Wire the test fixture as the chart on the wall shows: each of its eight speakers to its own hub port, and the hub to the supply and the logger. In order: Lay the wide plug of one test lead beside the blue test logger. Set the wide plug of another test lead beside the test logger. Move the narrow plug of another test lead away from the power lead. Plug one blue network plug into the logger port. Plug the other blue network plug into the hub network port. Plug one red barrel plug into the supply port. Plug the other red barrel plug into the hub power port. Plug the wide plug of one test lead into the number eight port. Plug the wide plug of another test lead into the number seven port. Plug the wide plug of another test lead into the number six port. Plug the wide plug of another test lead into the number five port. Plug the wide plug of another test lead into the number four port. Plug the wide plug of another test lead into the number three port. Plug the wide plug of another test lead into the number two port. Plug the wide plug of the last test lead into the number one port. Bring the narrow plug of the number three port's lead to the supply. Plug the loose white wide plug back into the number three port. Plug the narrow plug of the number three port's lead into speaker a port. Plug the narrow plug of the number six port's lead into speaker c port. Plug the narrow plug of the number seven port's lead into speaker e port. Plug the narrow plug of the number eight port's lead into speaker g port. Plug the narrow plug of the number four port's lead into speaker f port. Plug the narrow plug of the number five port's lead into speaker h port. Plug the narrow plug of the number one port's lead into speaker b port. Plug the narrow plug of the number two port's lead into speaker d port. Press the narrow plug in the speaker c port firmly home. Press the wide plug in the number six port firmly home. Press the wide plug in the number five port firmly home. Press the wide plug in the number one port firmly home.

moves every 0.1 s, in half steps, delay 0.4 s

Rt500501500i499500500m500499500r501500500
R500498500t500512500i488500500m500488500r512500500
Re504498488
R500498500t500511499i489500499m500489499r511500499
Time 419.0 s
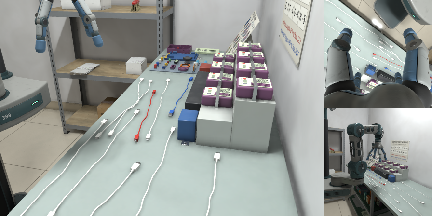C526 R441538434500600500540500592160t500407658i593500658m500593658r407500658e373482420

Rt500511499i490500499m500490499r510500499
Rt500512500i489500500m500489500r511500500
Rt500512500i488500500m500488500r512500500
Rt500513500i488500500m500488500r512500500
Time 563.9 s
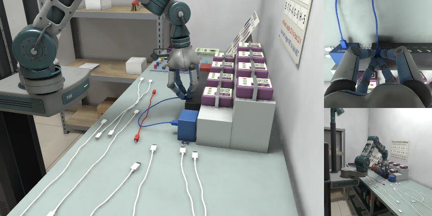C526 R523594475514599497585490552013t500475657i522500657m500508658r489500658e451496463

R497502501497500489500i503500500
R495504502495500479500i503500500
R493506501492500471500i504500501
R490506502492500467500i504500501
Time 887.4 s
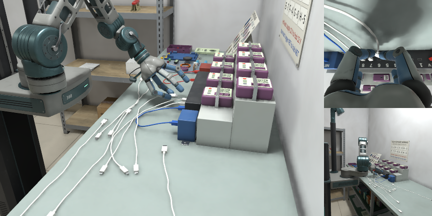C526 R511605504565573480570452553080t500477658i517500655m500576659r413500658e438501493

R499472502
R496474507501494503500
R492480512501488507500
R491492513503480513500
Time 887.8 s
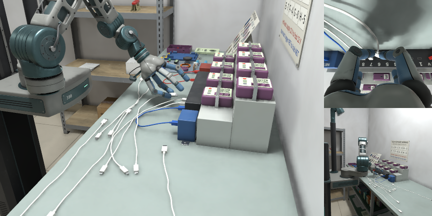C526 R510604504565573480570452553081t500477658i517500655m500577659r413500658e437501492

R491506518503474515500
R491516518504468518500
R490522515503468520500
R491526513502468519500
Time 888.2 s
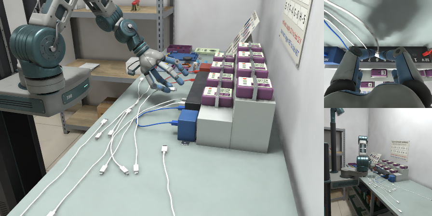C526 R509599507563577486568455558081t500477658i517500655m500577659r413500658e435496486

R491530513500470518500
R494530512500478513500
R498528508500486509500
R498526504
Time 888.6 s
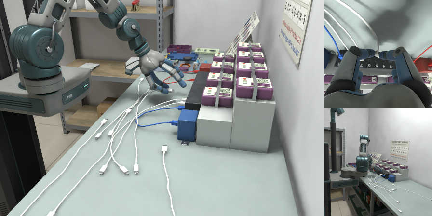C526 R507603510555584500560461570081t500477658i517500655m500577659r413500658e436494482

R500522500
R498514499
R500508500
hold
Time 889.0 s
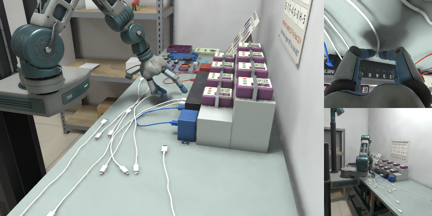C526 R506610512547588506552467579081t500477658i517500655m500577659r413500658e441496481

R500502500
hold
hold
Rt500492499i505500499m500506498
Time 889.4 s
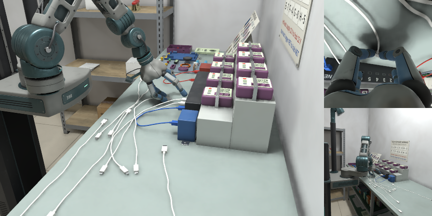C526 R506612512547588507552467579081t500477658i517500655m500577659r413500658e442497482

Rt500490499
Rt500490499
Rt500495500i505500499
Rt500503501i507500502
Rt500507501i505500503
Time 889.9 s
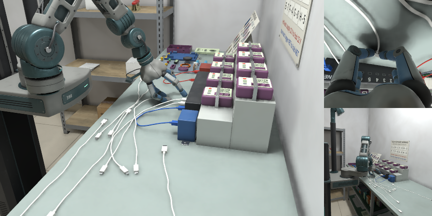C526 R506612512547588507552467579088t500473657i518500654m500579658r413500658e442497483

Ri501500502
Rt500504500i500500502
Ri500500502
hold
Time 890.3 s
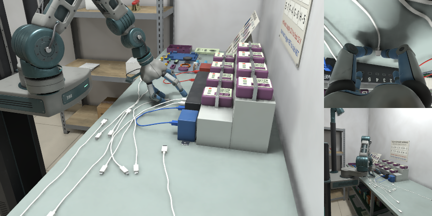C526 R506612512547588507552467579095t500468657i525500654m500582657r413500658e442497483

hold
R500496500t500503500i497500500m500493500r505500499
R500494500m500487500r511500499
R500488500m500488500r511500500
R500482500m500488500r512500500
R500470500501500503500m500488500r512500500
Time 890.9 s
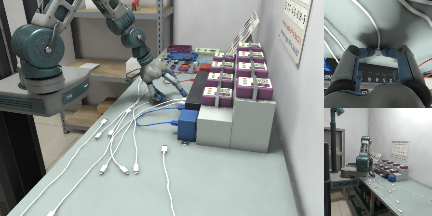C526 R506612512547588507552467579089t500474658i526500658m500582657r413500658e442497482

R500462500500500504500m500488500r511500500
R500458500499500506500m500488500r512500500
R502460501499500506500m500488500r512500500
R502468501500500504500m500488500r512500500
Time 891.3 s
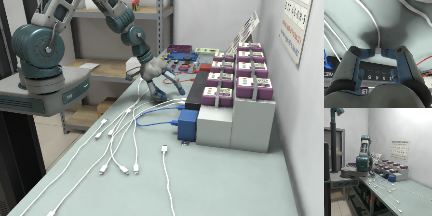C526 R506610512547588507552467579074t500477658i524500657m500569657r425500658e441495481

R500478500498500504500m500488500r512500500
Rm500488500r512500500
Rm500488500r512500500
Rm500488500r512500500
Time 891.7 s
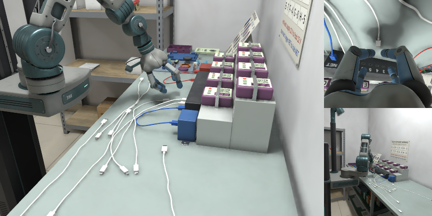C526 R506601513543590506553469579059t500477658i523500657m500555657r440500658e438491477

Rm500488500r513500500
Rm500488500r513500500
Rm500495500r513500500
Rt500499500i501500500m500495500r506500500
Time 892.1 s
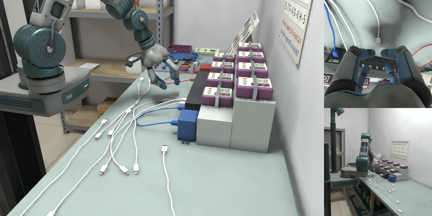C526 R506599512542591506553470579043t500477658i523500657m500538658r456500658e437490476

R500504500r506500500
R497510501500502500500
R497512501500504500500
R496512503500506500500
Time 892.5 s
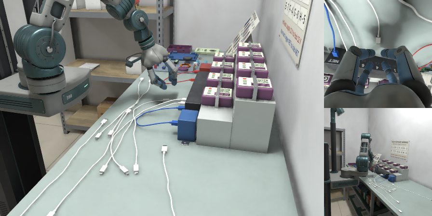C526 R506599513542591506554470579031t500477658i523500657m500527658r471500658e437490476

R497508501
hold
hold
R500506500
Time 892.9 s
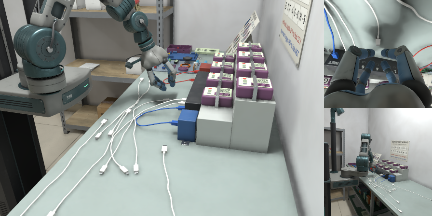C526 R505600513542591505555470578030t500476658i524500657m500525658r475500658e438491477

R500514500496500500500
R500526500494502499500
R500532500494502499500e510518521
R500534500496500500500
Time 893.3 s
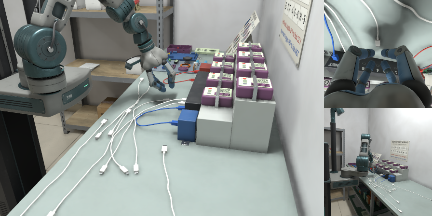C526 R505602513542591504556470577030t500476658i524500657m500524658r475500658e439492478

R500532500496500500500
R500526500
R500518500
R498510499
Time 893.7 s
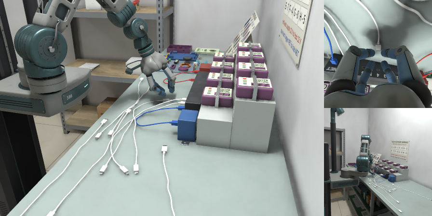C526 R505608513542591500557473578030t500476658i524500657m500524658r475500658e441495482

R500506500
hold
hold
hold
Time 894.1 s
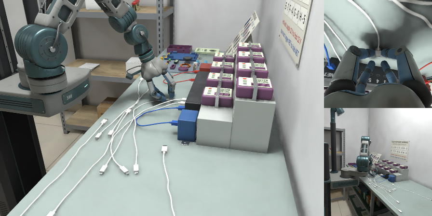C526 R505612512542591499557474578030t500476658i524500657m500524658r475500658e443497485

Rt500505500i495500500m500495500r506500500
hold
Rt500505500i495500500m500495500r506500500
Rt500506500i495500500m500495500r506500500
Rt500506500i495500500m500495500r506500500
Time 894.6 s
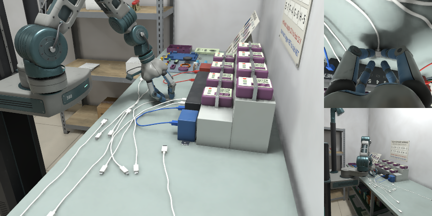C526 R505613513542591499557474578029t500476658i524500657m500524658r476500658e443497485

Rt500506500i495500500m500495500r506500500
Rt500501500i494500500m500494500r506500500
Rt500501499i499500500m500494500r506500500
Ri499500499m500494500r506500500
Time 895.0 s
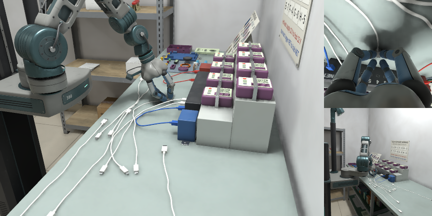C526 R505612513542591499557474578014t500484658i518500658m500517658r484500658e443497485

Rm500494499r506500499
Rt500504498i495500498m500496497r505500497
Rt500507497i490500496m500492495r509500494
Rt500510496i486500494m500487493r513500492
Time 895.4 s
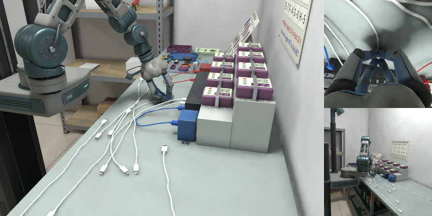C526 R505612513542591499557474578010t500484659i517500658m500512658r489500659e443497485

Rt500511495i485500493m500486493r514500492
Rm500487493
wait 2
R500500500
R500496500
R500486500
R501474498
R504460497501502503500
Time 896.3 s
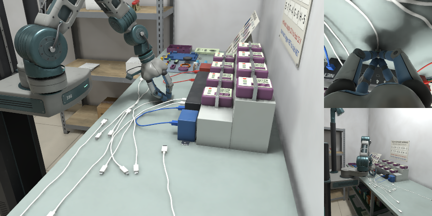C526 R505612513542591499557474578007t500484658i516500658m500510658r491500658e443497485

R510446494500506504500
R519432489500510509500
R528426485503516513500
R537432481504522518500
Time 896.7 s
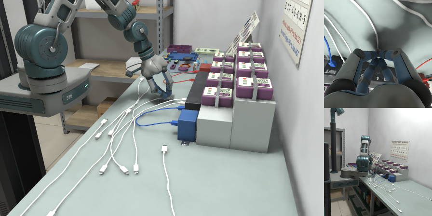C526 R505607512542591499557474578007t500485658i517500659m500510658r491500658e441495482

R543446477505524521500
R548464473504526522500
R551478470504526522500
R553494471506522519500
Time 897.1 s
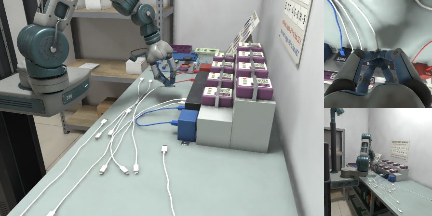C526 R510592509533594497568478570005t500486658i518500659m500510658r491500658e441491477

R551510475506518514500t500506497i487500494m500491495r510500495
R544522480t500503499i490500496m500494497r506500497
R534528486501504503500t500504498
R522524493
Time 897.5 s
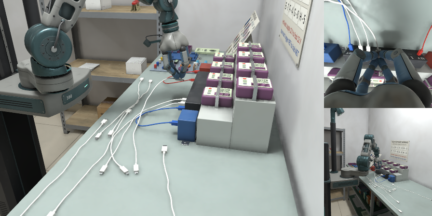C526 R519587504519598495581487558005t500486657i518500659m500510658r491500658e448492476

R513520497t500504498
R504516500501500498500
R500512500
R500508500
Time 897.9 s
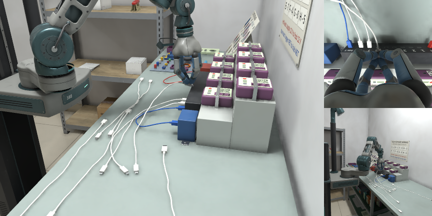C526 R528592500513599496585491552006t500486658i518500659m500511658r491500658e459498477

Ri490500495m500493496r508500496e499510497
R501506498t500506497i489500494m500492495r509500495
Ri488500494m500490495r510500495
Rt500507496i486500493m500489494r511500494
